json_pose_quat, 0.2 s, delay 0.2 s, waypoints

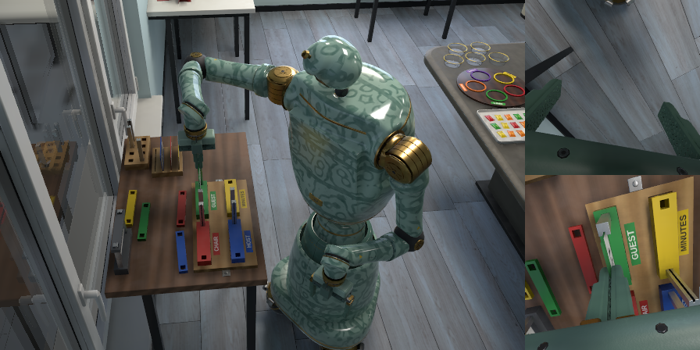R 401 -293 942, 0 1 -100, -82 57 0, 1. L 317 234 685, 0 0 -100, -18 98 0, 110. Base. Camera 1097 775 2029, -50 -55 -67, -75 66 2
{"right": {"position": [0.401, -0.293, 0.942], "rotation": [0.002, -0.462, 0.887, 0.004], "gripper": 0.001}, "left": {"position": [0.317, 0.234, 0.685], "rotation": [0.001, -0.090, 0.996, 0.002], "gripper": 0.110}, "base": [0.000, 0.000, 0.000]}

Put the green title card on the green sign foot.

{"right": {"position": [0.400, -0.293, 0.898], "rotation": [0.001, -0.463, 0.887, 0.003], "gripper": 0.000}, "left": {"position": [0.318, 0.234, 0.685], "rotation": [-0.002, -0.085, 0.996, -0.001]}}
